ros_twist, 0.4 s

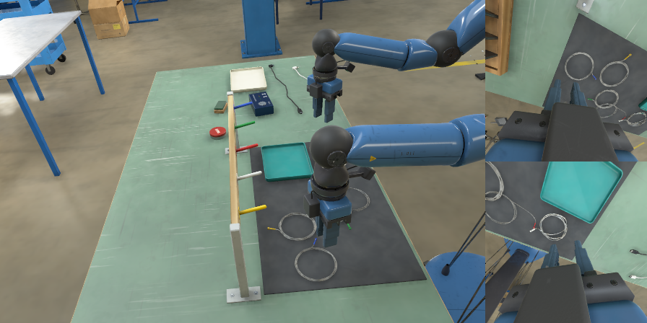R 651 -175 1011, 0 0 -100, 68 -73 0, 34. L 683 302 1001, 0 0 -100, 34 -94 0, 22. Camera 755 860 1614, 12 -80 -59, -99 -8 -9

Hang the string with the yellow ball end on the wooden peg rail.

right_twist: {linear: {x: 0.001, y: 0.000, z: -0.015}, angular: {x: 0.00, y: 0.00, z: 0.00}}
right_gripper: {position: 0.034}
left_twist: {linear: {x: 0.000, y: 0.000, z: -0.016}, angular: {x: 0.00, y: 0.00, z: 0.00}}
left_gripper: {position: 0.022}
